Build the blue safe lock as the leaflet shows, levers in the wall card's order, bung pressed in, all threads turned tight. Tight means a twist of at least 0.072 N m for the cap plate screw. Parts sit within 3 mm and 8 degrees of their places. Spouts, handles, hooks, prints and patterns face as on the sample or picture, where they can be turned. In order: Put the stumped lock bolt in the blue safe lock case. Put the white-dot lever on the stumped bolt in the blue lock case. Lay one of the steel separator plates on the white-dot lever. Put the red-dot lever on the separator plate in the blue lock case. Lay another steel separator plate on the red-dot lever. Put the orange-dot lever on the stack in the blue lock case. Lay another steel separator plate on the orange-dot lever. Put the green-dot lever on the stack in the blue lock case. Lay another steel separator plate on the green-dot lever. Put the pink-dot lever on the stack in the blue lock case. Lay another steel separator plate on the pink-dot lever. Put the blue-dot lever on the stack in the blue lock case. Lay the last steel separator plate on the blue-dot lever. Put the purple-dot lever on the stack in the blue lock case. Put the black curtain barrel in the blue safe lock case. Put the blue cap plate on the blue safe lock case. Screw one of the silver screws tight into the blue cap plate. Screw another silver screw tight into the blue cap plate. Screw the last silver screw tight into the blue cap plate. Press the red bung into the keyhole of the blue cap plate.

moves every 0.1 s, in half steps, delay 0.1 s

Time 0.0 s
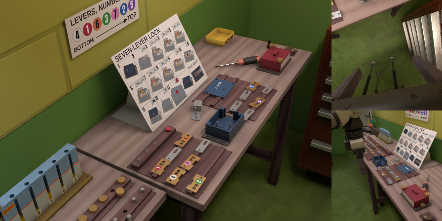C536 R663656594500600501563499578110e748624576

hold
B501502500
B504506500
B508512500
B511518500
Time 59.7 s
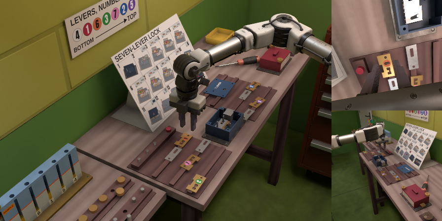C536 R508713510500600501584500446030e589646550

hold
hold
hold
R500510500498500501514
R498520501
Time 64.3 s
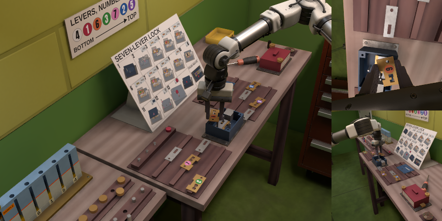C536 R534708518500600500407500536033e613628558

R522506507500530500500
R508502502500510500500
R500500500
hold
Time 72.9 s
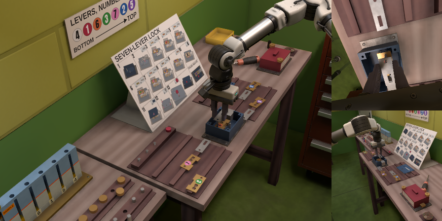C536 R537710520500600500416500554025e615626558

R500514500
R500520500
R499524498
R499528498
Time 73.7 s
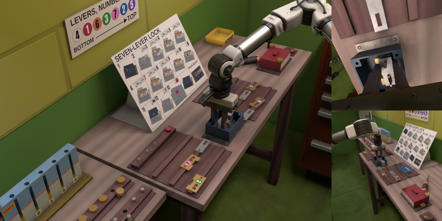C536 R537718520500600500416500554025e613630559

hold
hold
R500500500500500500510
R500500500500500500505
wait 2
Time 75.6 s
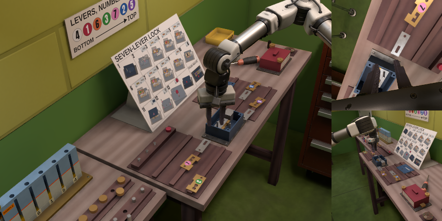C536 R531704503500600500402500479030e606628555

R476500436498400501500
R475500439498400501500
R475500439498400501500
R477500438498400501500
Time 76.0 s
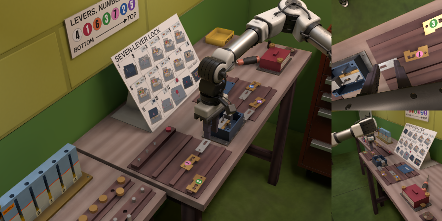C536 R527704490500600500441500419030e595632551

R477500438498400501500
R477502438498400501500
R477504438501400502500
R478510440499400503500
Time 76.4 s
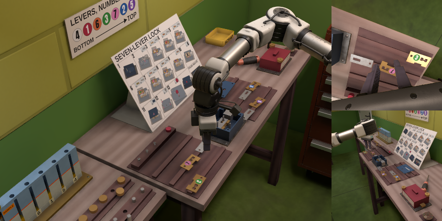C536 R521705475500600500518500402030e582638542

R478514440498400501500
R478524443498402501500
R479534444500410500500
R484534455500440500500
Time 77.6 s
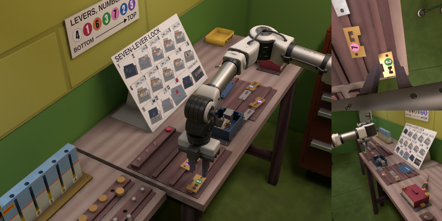C536 R515715459500600500585500448030e570647531

R498530501
R500526500
R500520500
R500512500
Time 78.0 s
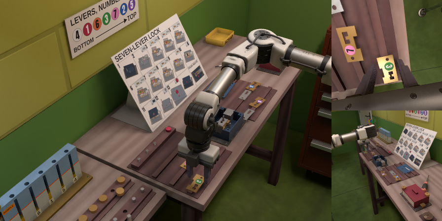C536 R515721459500600500585500448044e569649531

R500508500
hold
hold
hold
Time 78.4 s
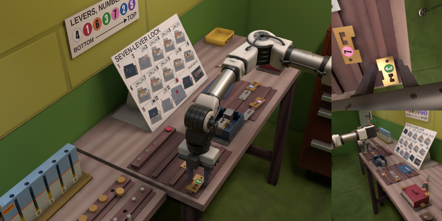C536 R515722459500600500585500448044e569650531

R500500500500500500460
R500500500500500500460
R500500500500500500460
hold
R501500502500500500466
hold
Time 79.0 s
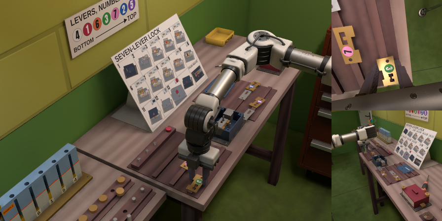C536 R515722459500600500585500448033e569650531

hold
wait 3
R500478500
R499454503500504500500
R503434512500524500500
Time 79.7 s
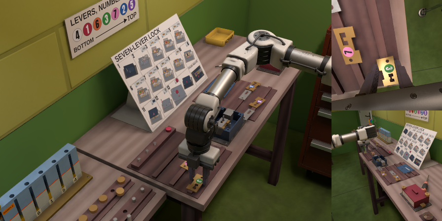C536 R515719459500600500585500448033e570647531

R510430525502550499500e521466520
R517442542502574499500
R522462553502590499500
R522482560500598500500
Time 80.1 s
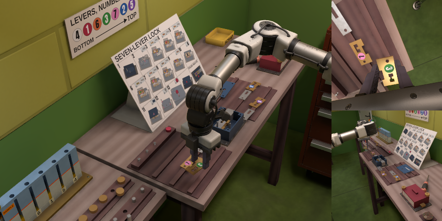C536 R518706465500600501557500418033e576640537

R523492562500600500500
R525498565502602499500
R527500564502600499500
R526500562502600499500
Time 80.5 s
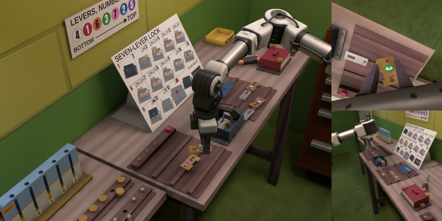C536 R523705479500600500488500401033e586636545

R524500564502600499500
R524500564500600500500
R524500564500600500500e554486529
R526500562502602499500
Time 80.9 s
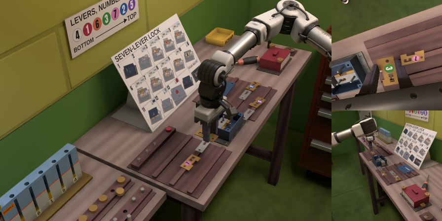C536 R528705492500600500425500434033e597632552

R524500564501602497500
R524502564502600499500
R526506562500598500500
R527510564500596500500
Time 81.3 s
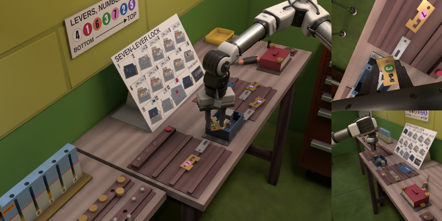C536 R532705504500600500400500492033e605628555

R524516564502590499500
R519518552502562499500
R514516539500530500500
R509510520500510500500
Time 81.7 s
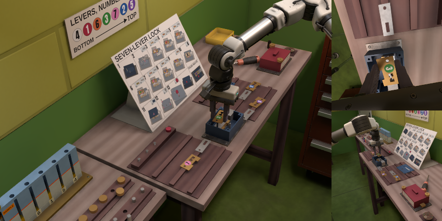C536 R537708517500600500413500550033e614625557

hold
hold
R499500498500500500500
hold
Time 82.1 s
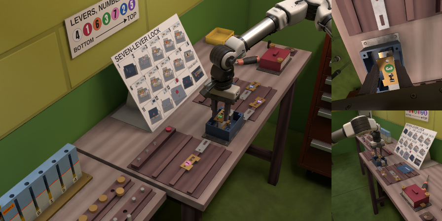C536 R538709519500600500416500554033e616626558

R500502500501500502500
R500506500502500503500
R500510500
R500514500e499514506
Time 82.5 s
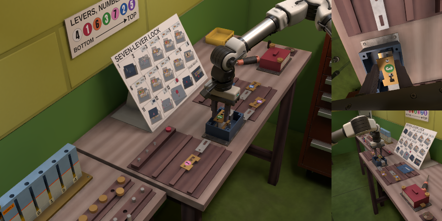C536 R538710519499600501416498554033e616626558

R500520500
R500524500
R501526497
R499524498
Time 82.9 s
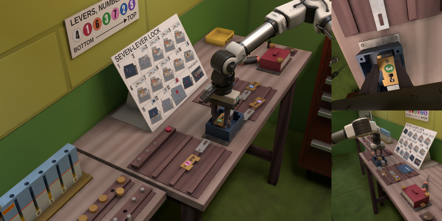C536 R538715519499600501416498554033e616628559

R500518500
hold
R500502500
hold
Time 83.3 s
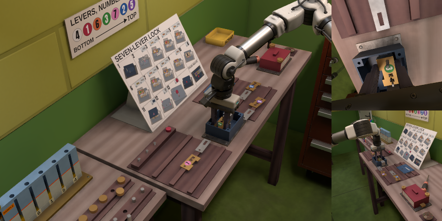C536 R538718519499600501416498554033e615630559

hold
R500500500500500500510
R500500500500500500505
hold
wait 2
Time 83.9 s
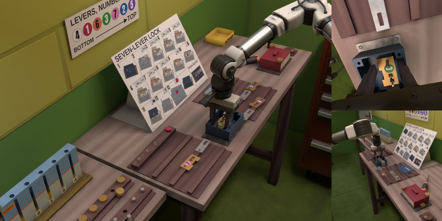C536 R538718519499600501416498554038e614630559

hold
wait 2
R500472500
R503446505
R519436531
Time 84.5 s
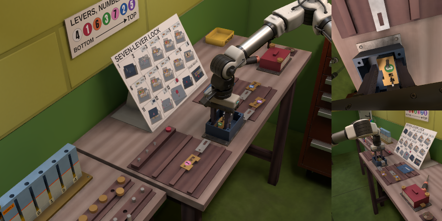C536 R538714519499600501416498554038e616627559

R536446560
R551468582e586508519
R556488593e592536525
R558500596499500498500
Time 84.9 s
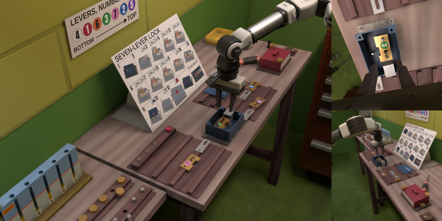C536 R544705530499600501416498554038e628625561

R558500596
R558502596499500498500
R557510594
R554526589
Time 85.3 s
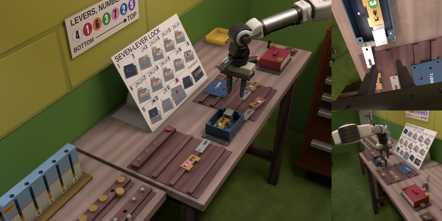C536 R556705550499600500416499554038e645630563

R549538578
R535538558
R522532536
R508520516
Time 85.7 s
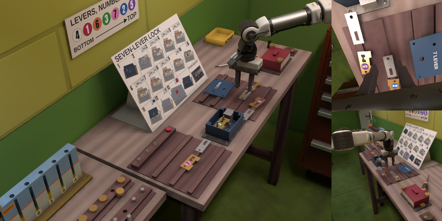C536 R566711567500600500416500554038e655634564

R503508505
hold
hold
R497514499
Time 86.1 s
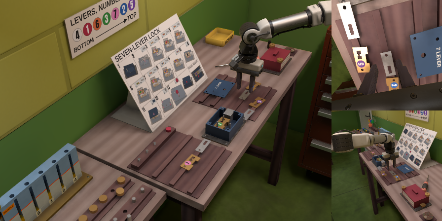C536 R567714569500600500416500554038e656635564

R496528501500502500500
R497536499
R498534501
R500524500
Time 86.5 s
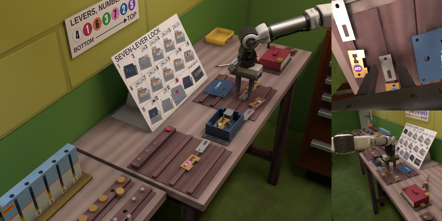C536 R567719569500600500416500555038e655637564

R500514500
R500506500
hold
hold
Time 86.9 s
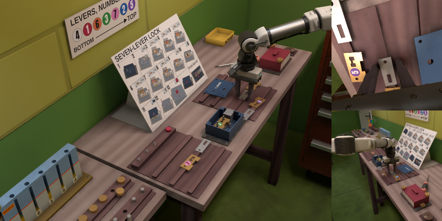C536 R567722569500600500416500555038e654639565

R500500500500500500462
hold
hold
hold
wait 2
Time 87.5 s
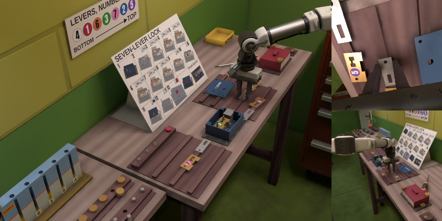C536 R567722569500600500416500555025e654639565

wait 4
R500478500e506494498
R498454497e507482495
R490430482e498470494
R477422463e486460493
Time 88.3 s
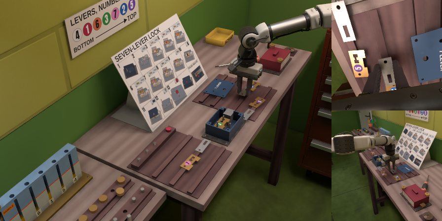C536 R566716569500600500416500555025e655638564

R459440436
R446468413
R439490404
R438498402499498498500
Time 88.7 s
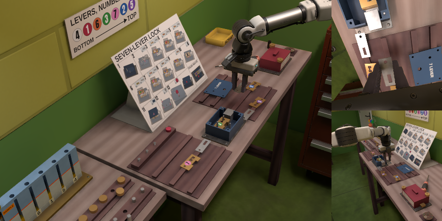C536 R556705551500600500416500555025e644630563

R440500401
R441502402
R442510404
R445516412e417510489
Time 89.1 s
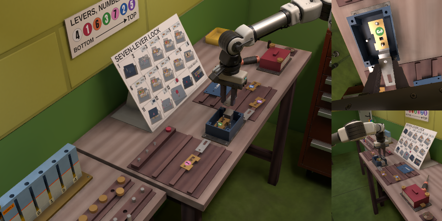C536 R544706530500600500416500554025e626629562

R457520433e433516490
R471518454e457512493
R487512477e478508496
hold
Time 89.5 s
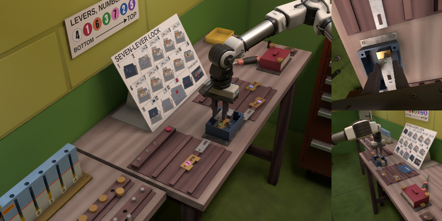C536 R537710520500600500416500554025e617631560

R500500500
hold
hold
R500502500
R500506500
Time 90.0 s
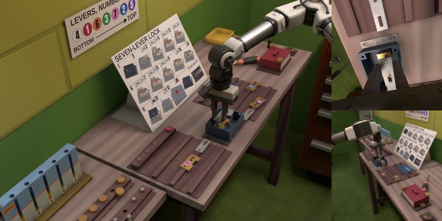C536 R537710520500600500416500554025e616631560

R500510500
R500514500
R500518500
R500520500
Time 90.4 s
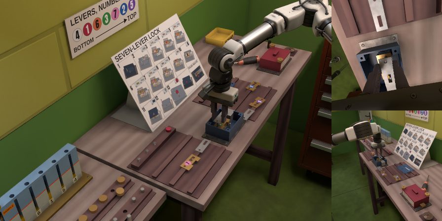C536 R537712520500600500416500554025e616632560

R500520500
R500520500
R500514500
R500508500
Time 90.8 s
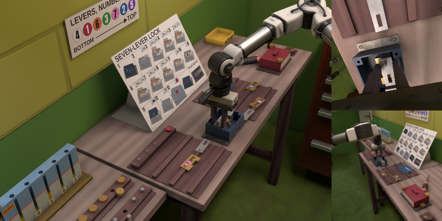C536 R537716520500600500416500554025e615634560

hold
hold
hold
R500500500500500500510
R500500500500500500505
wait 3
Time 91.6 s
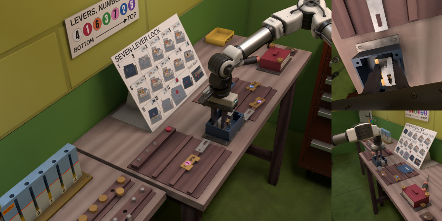C536 R537717520500600500416500554025e614635560

hold
hold
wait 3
R500476500
R499452498500494500500
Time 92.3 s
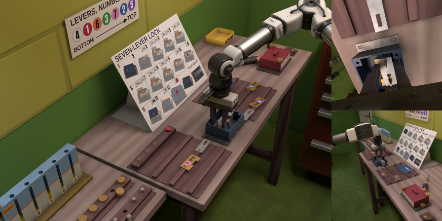C536 R537717520500600500416500554030e615634560

R488444482500470500500
R474452462500442500500
R466470450500416500500
R466486450500402500500
